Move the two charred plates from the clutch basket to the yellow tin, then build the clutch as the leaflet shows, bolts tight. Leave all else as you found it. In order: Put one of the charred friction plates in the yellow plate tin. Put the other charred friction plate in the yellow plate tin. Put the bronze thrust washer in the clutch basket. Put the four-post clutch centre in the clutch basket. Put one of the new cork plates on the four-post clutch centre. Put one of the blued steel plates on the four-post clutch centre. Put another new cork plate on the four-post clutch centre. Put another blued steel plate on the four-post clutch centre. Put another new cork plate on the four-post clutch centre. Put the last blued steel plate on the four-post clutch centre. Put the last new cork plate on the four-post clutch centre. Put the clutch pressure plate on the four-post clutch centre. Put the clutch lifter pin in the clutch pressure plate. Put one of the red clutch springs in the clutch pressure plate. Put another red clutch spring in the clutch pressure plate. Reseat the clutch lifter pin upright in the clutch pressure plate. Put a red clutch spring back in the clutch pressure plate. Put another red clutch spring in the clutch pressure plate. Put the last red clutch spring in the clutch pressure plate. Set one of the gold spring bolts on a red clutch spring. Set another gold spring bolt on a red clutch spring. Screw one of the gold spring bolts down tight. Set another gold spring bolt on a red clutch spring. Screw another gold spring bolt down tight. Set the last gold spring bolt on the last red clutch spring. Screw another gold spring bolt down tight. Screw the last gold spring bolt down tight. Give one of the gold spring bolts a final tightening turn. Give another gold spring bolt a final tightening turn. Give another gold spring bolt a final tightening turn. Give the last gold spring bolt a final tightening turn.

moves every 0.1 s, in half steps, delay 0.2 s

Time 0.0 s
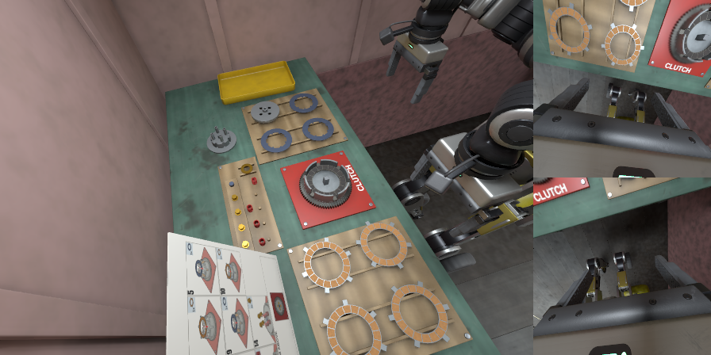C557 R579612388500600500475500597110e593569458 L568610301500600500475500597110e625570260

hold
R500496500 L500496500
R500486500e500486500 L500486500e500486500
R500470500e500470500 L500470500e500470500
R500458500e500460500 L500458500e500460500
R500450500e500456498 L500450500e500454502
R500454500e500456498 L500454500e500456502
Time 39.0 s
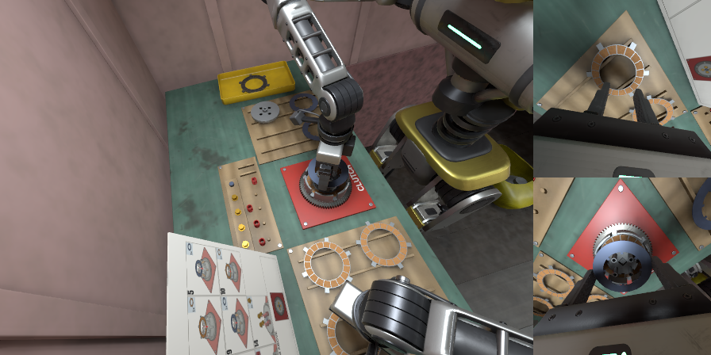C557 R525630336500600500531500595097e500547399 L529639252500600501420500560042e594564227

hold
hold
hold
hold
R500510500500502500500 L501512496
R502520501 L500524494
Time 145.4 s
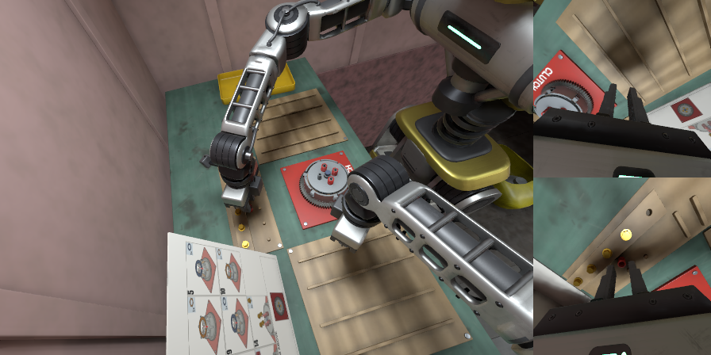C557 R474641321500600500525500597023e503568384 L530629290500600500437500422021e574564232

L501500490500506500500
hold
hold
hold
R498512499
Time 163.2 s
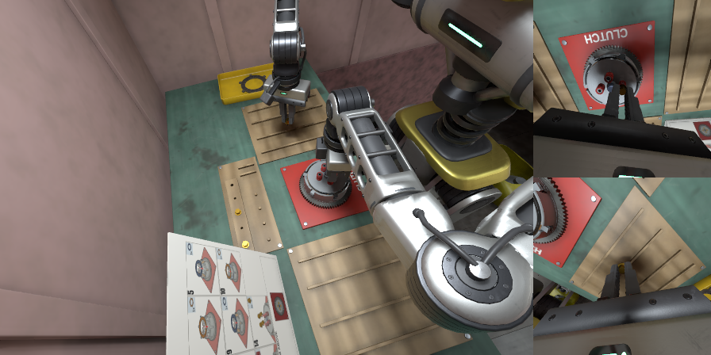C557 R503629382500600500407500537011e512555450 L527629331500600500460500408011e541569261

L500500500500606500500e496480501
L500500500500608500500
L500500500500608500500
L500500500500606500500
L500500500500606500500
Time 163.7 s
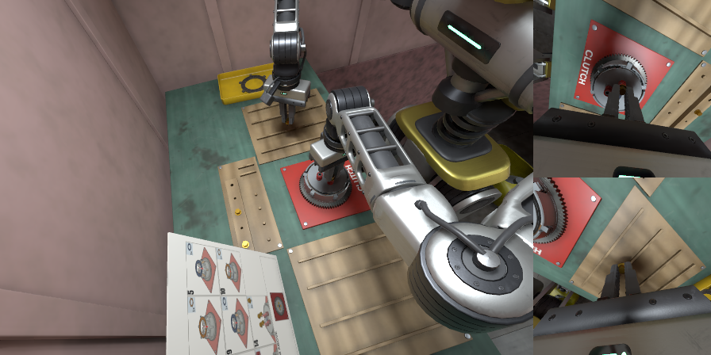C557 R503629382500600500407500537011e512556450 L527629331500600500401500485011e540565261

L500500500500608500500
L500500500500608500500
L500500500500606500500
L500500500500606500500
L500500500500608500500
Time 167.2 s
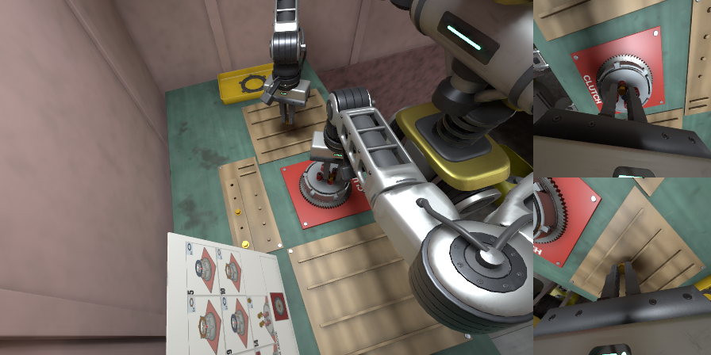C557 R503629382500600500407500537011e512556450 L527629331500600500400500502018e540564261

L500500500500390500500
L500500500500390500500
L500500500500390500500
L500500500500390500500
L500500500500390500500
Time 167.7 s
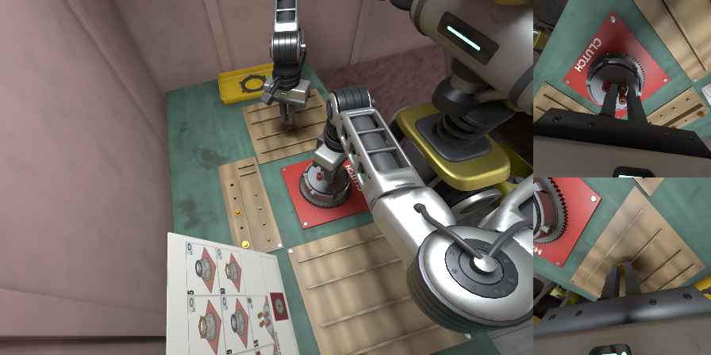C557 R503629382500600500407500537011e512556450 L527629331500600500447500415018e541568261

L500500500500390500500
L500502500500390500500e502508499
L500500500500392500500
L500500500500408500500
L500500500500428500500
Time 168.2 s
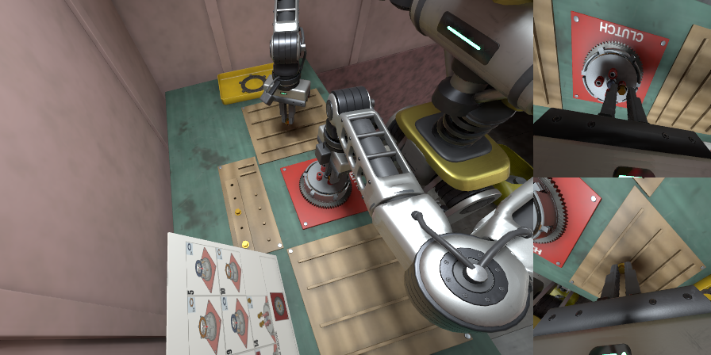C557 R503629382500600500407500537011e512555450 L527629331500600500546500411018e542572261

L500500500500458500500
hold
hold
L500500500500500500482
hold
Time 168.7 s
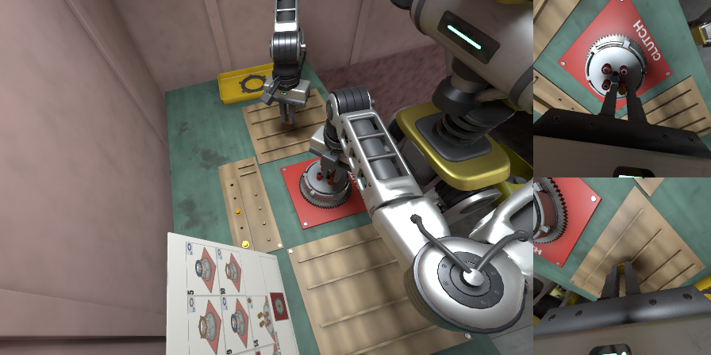C557 R503629382500600500407500537011e512555450 L527629331500600500580500440018e542574261

hold
hold
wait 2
L500500500500508500500
L500500500500546500500
L500500500500586500500
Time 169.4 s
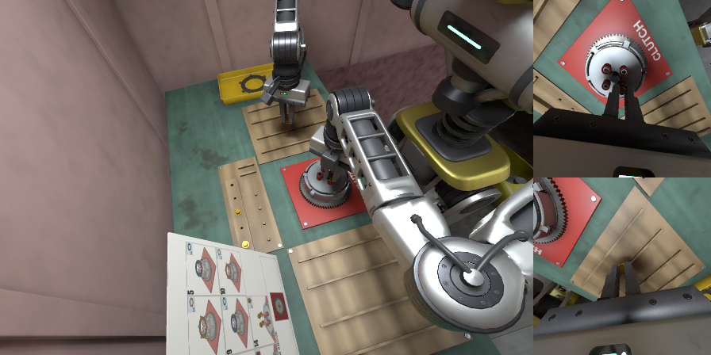C557 R503629382500600500407500537011e512555450 L527629331500600500580500440011e542573261

L500500500500602500500
L500500500500606500500
L500500500500608500500
L500500500500608500500
L500500500500606500500e496478501
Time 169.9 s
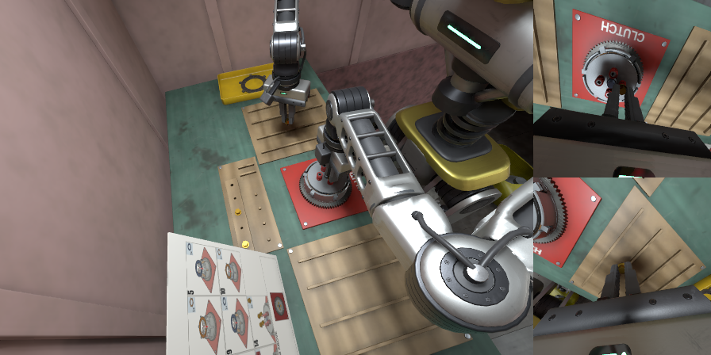C557 R503629382500600500407500537011e512555450 L527629331500600500509500400011e542570261

L500500500500606500500
L500500500500608500500
L500500500500608500500
L501500498500606500500
L501500498500606500500
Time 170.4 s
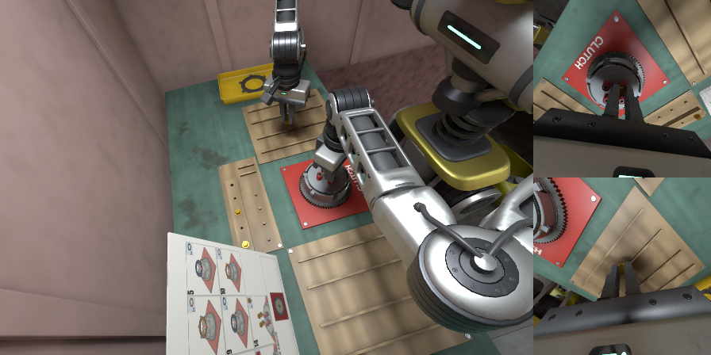C557 R503629382500600500407500537011e512555450 L527629331500600500421500439011e541566261

L501500498500608500500
L500500500500608500500
L500500500500606500500
L500500500500606500500
L500500500500608500500e498482499
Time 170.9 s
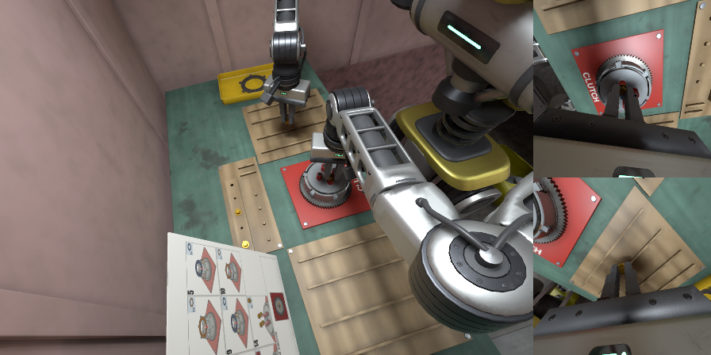C557 R503629382500600500407500537011e512555450 L527629331500600500406500534011e540564261

L500500500500608500500
L498500499500606500500
L498500499500606500500
L498500499500608500500
L500500500500608500500
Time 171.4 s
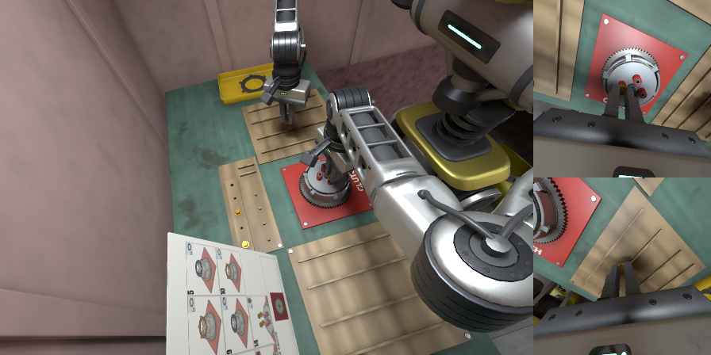C557 R503629382500600500407500537011e512555450 L527629331500600500478500598011e540561262

L500500500500606500500
L500500500500606500500
L500500500500608500500
L500500500500600500500
L500500500500562500500
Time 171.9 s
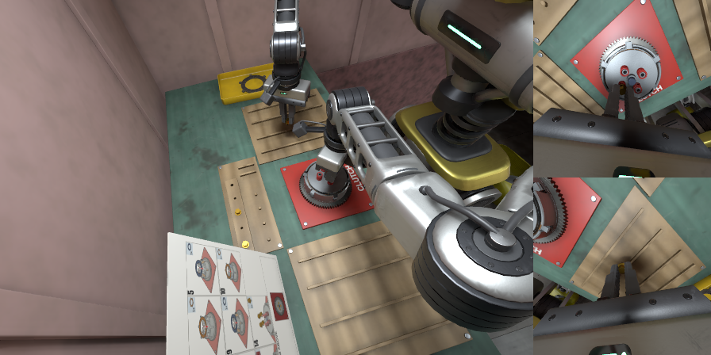C557 R503629382500600500407500537011e512555450 L527629331500600500571500570011e540559262

L500500500500522500500
L500500500500504500500
hold
L500500500500500500510
L500500500500500500507
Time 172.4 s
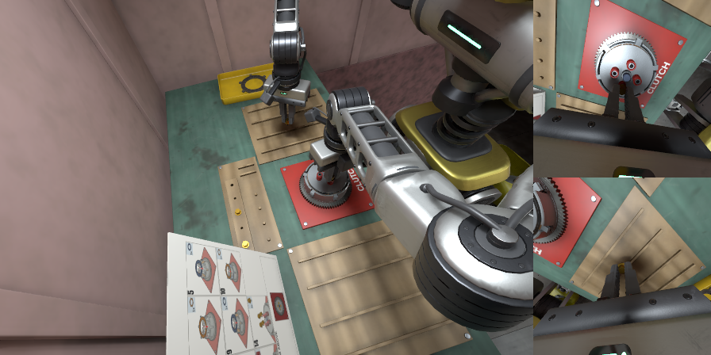C557 R503629382500600500407500537011e512555450 L527629331500600500592500539011e540558262

hold
hold
L500500500500492500500
L500500500500454500500e500496500
L500500500500412500500
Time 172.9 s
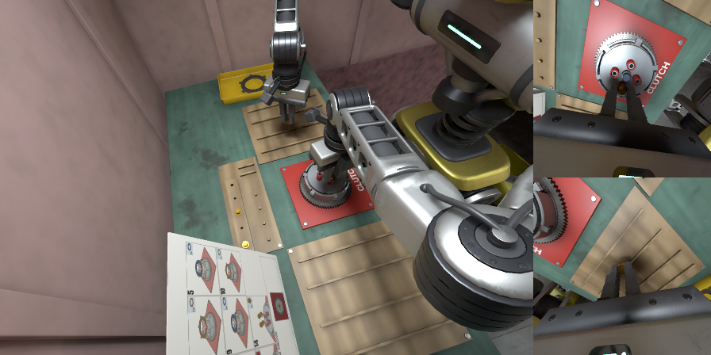C557 R503629382500600500407500537011e512555450 L527629331500600500592500539018e540558262

L500500500500394500500
L500500500500390500500
L500500500500390500500
L500500500500390500500
L500500500500390500500
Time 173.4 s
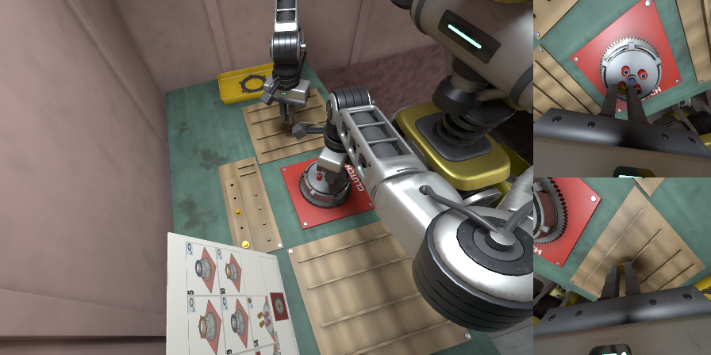C557 R503629382500600500407500537011e512555450 L527629331500600500531500595018e540560262

L500500500502390501500e502506499
L500500500500390500500
L500500500500390500500
L500500500500390500500
L500500500500390500500
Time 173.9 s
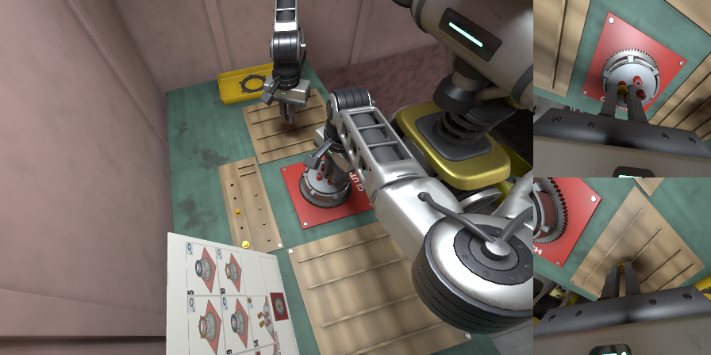C557 R503629382500600500407500537011e512555450 L527629331500600500434500575018e540563261

L500500500500390500500e500506500
L500500500500388500500
L500500500500388500500
L500500500500390500500
L500500500500390500500
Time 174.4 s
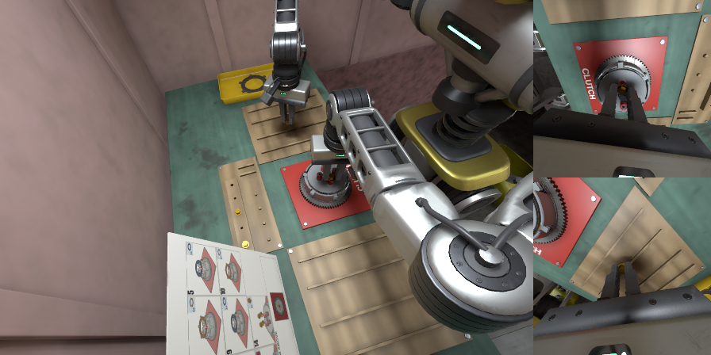C557 R503629382500600500407500537011e512555450 L527629331500600500402500481018e541565261

L500500500500390500500
L500500500500390500500
L500500500500390500500
L500500500500390500500e502510501
L500500500500390500500
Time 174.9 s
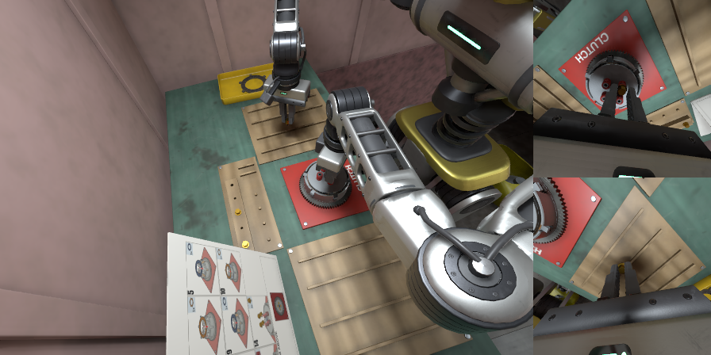C557 R503629382500600500407500537011e512555450 L527629331500600500466500406018e541570260

L500500500500390500500
L500502500500392500500
L500500500500408500500
L500500500500428500500
L500500500500460500500e499500502
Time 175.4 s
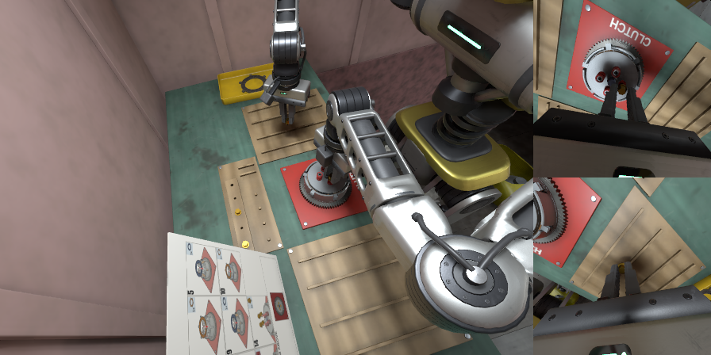C557 R503629382500600500407500537011e512555450 L527629331500600500562500421018e542573260

L500500500500486500500
hold
L502500501500500500482
hold
hold
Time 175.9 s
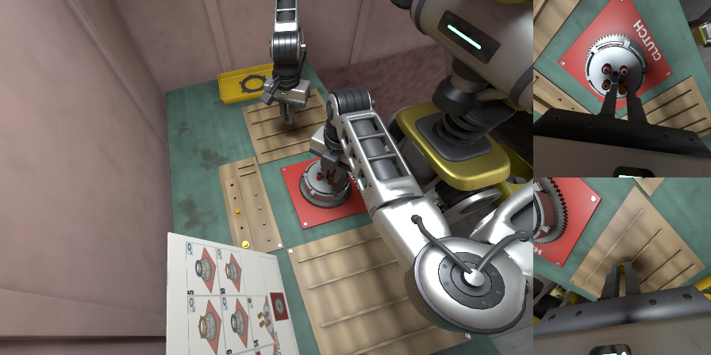C557 R503629382500600500407500537011e512555450 L527629331500600500580500440015e542573260

hold
L500500500500508500500
L500500500500546500500
L500500500500586500500
L500500500500602500500
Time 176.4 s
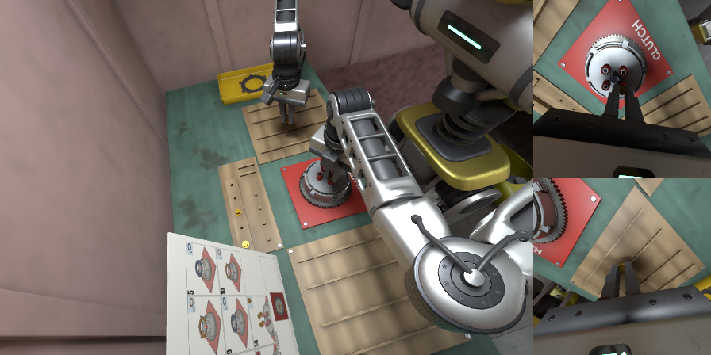C557 R503629382500600500407500537011e512555450 L527629331500600500570500429011e542573260

L500500500500606500500
L500500500500608500500
L500500500500608500500
L500500500500606500500e496478499
L500500500500606500500
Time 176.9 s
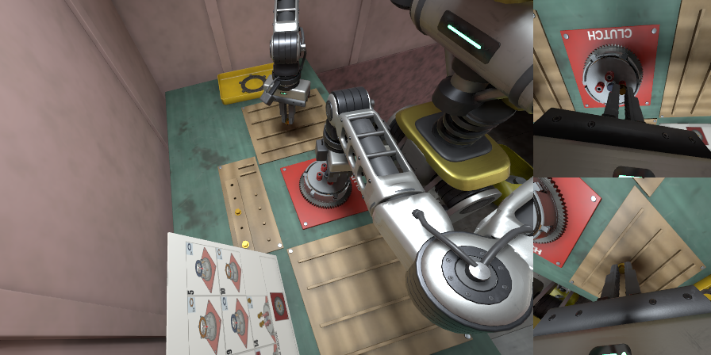C557 R503629382500600500407500537011e512555450 L527629331500600500479500402011e541570261

L500500500499606502500
L500500500499608502500
L500500500500608500500
L501500498500606500500
L501500498500606500500
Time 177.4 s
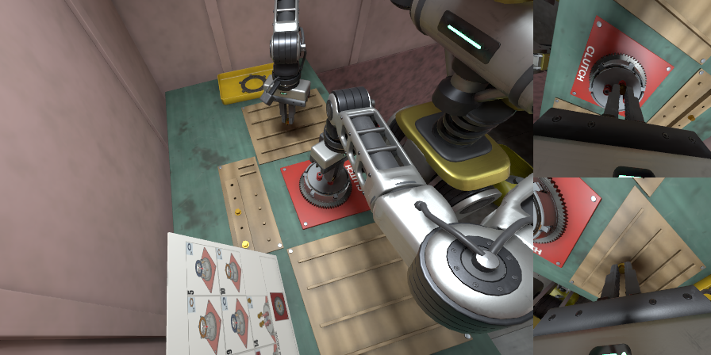C557 R503629382500600500407500537011e512555450 L527629331500600500403500475011e541565261

L500500500500608500500
L500500500500608500500
L500500500500606500500
L500500500500606500500
L500500500500608500500e498482499
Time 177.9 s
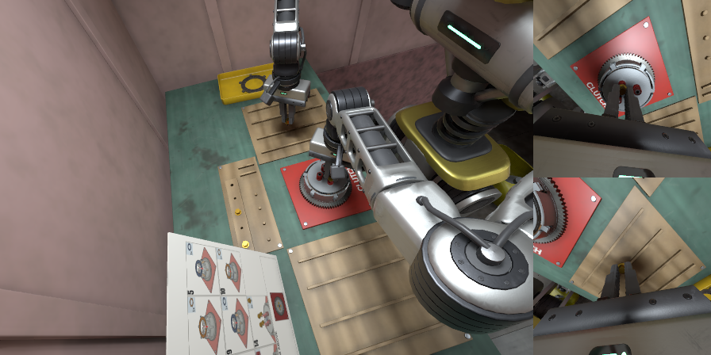C557 R503629382500600500407500537011e512555450 L527629331500600500427500568011e540563261

L500500500500608500500
L498500499500606500500
L498500499500606500500
L500500500500608500500
L500500500500608500500
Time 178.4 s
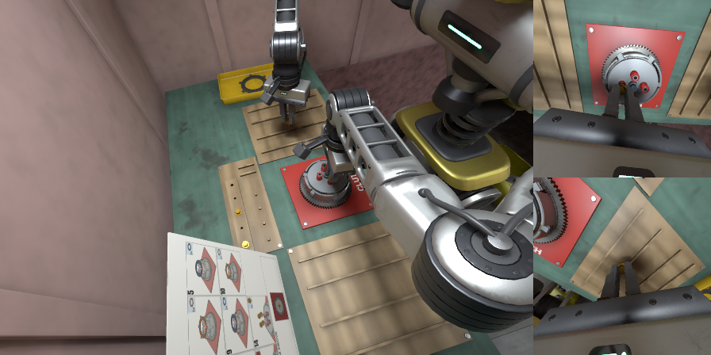C557 R503629382500600500407500537011e512555450 L527629331500600500509500600011e540560262

L500500500502606501500
L500500500502606501500
L500500500500600500500
L500500500500564500500
hold
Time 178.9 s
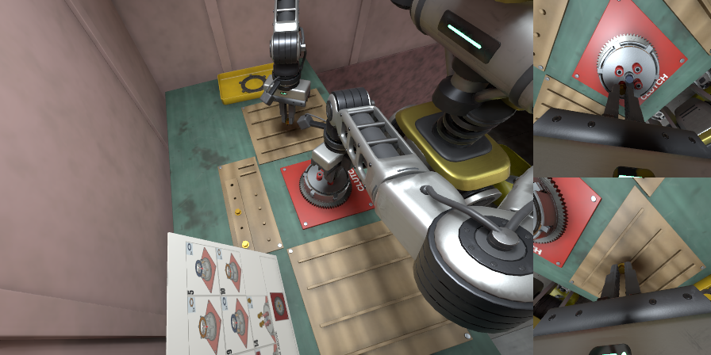C557 R503629382500600500407500537011e512555450 L527629331500600500588500548011e540558262

hold
L500500500500500500500
L500500500500500500510
L500500500500500500507
hold
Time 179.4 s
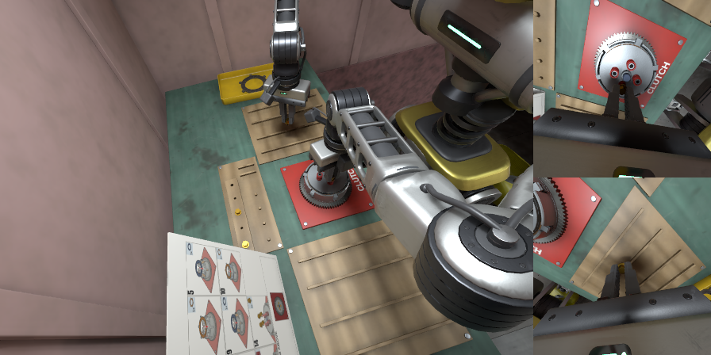C557 R503629382500600500407500537011e512555450 L527629331500600500592500539021e540558262

hold
L500500500500492500500
L500500500500454500500e500496500
L500500500500412500500
L500500500500394500500
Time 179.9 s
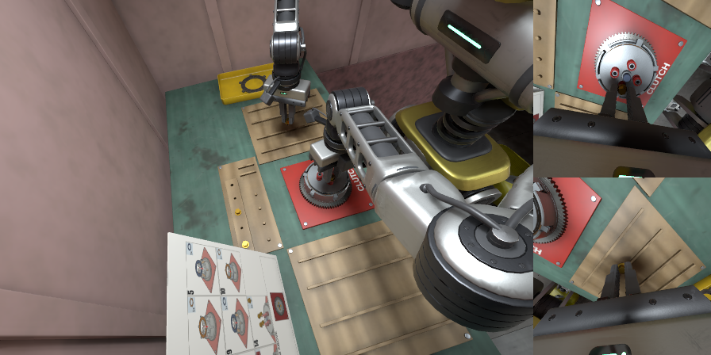C557 R503629382500600500407500537011e512555450 L527629331500600500586500552018e540558262

L500500500500390500500
L500500500500390500500
L499500502500390500500
L500500500500390500500
L500500500500390500500e500502500
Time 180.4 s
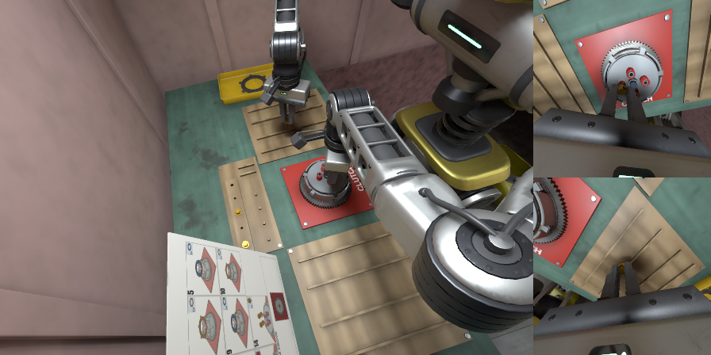C557 R503629382500600500407500537011e512555450 L527629331500600500490500600018e540561262

L500500500500390500500
L500500500500390500500
L500500500500390500500
L500502500500390500500
L500500500500388500500
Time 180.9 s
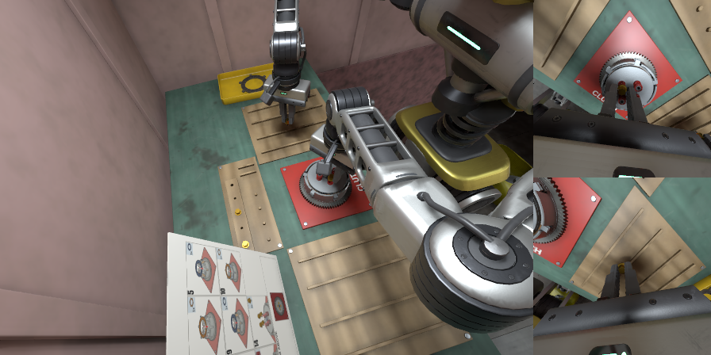C557 R503629382500600500407500537011e512555450 L527629331500600500414500552018e540563261

L500500500500388500500
L500500500500390500500
L500500500500390500500
L500500500500390500500
L500500500500390500500
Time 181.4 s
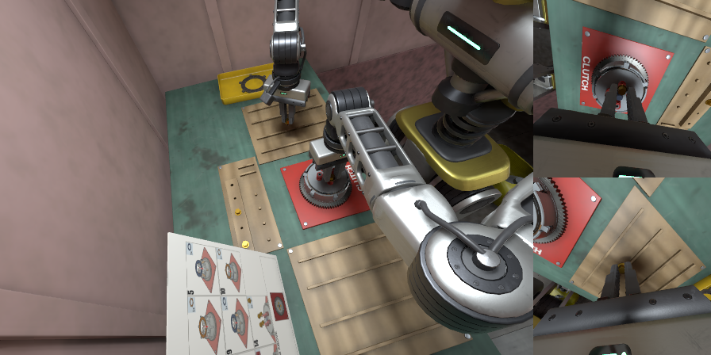C557 R503629382500600500407500537011e512555450 L527629331500600500412500452018e541566261

L500500500500390500500
L500500500500398500500e502508501
L500500500500432500500
L500500500500468500500
hold
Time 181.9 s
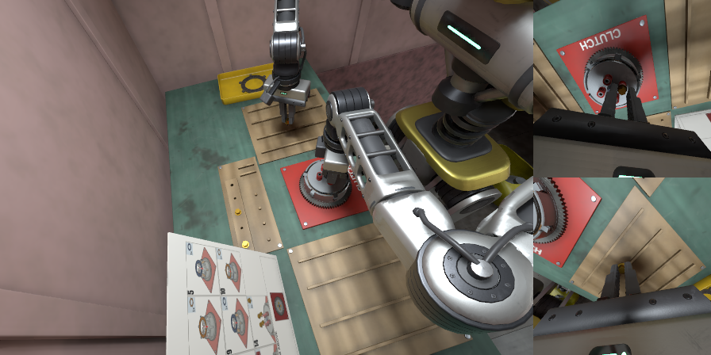C557 R503629382500600500407500537011e512555450 L527629331500600501486501401018e541569260

hold
hold
L500500500500500500482
hold
hold
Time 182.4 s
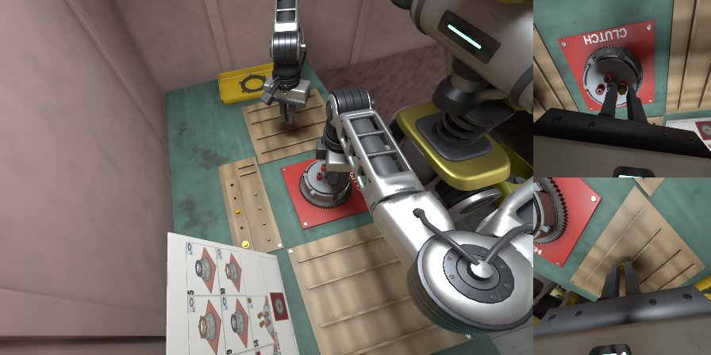C557 R503629382500600500407500537011e512555450 L527629331500600500488500401011e541569260

hold
L500500500500524500500
L500500500500564500500
L500500500500594500500
L500500500500602500500
L500500500499602502500
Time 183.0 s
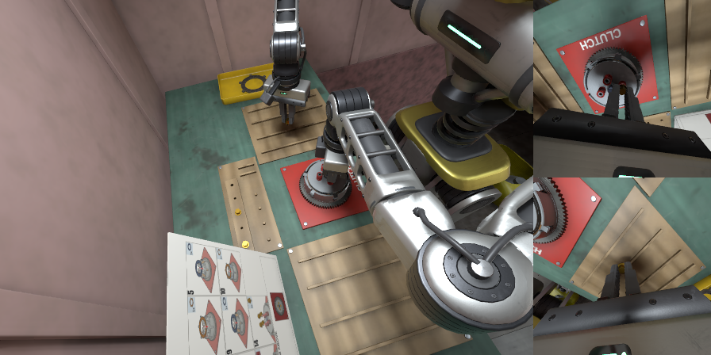C557 R503629382500600500407500537011e512555450 L527629331500600500458500409011e541568261

L500500500499602502500
L500500500500604500500
L500500500500604500500e498484501
L500500500500602500500
L500500500500602500500
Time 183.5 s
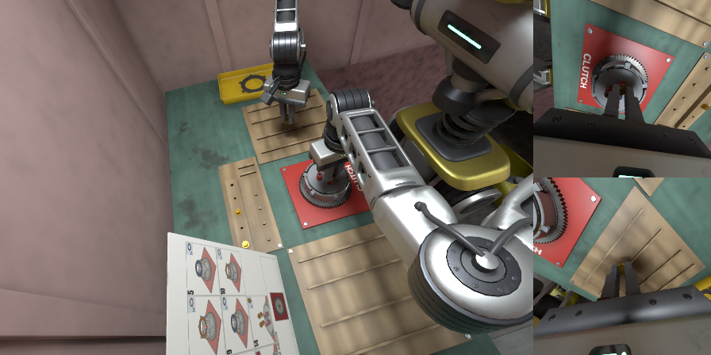C557 R503629382500600500407500537011e512555450 L527629331500600500401500484011e541565261

L500500500500604500500
L500500500500604500500
L500500500500602500500
L500500500500602500500
L500500500500604500500
